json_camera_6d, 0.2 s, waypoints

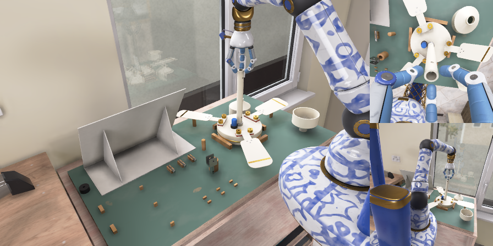R 219 -213 1085, 8 85 53, 96 -21 19, 32, tips 0 -24 147, 21 12 146, -21 12 146. Base. Camera 733, -8 -85 -52
{"arm": {"position": [0.219, -0.213, 1.085], "rotation": [-0.273, -0.488, 0.829, 0.959, -0.210, 0.192], "gripper": 0.032, "thumb": [0.000, -0.024, 0.147], "index": [0.021, 0.012, 0.146], "middle": [-0.021, 0.012, 0.146]}, "base": [0.000, 0.000, 0.000]}

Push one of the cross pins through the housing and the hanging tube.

{"arm": {"position": [0.208, -0.222, 1.074], "rotation": [-0.348, -0.479, 0.806, 0.934, -0.247, 0.257], "gripper": 0.033, "thumb": [0.000, -0.024, 0.147], "index": [0.021, 0.012, 0.146], "middle": [-0.021, 0.012, 0.147]}, "base": [0.000, 0.000, 0.000]}
